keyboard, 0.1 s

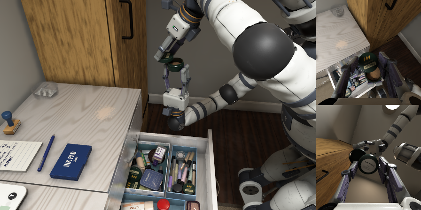R 60 385 708, -7 -100 -2, 87 -5 -48, 54. L 25 320 710, -40 84 36, 60 -6 80, 54. Camera 812, 0 60 80, 100 -1 0

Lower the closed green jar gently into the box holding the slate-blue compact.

R> x12 L> d6 s1 x10
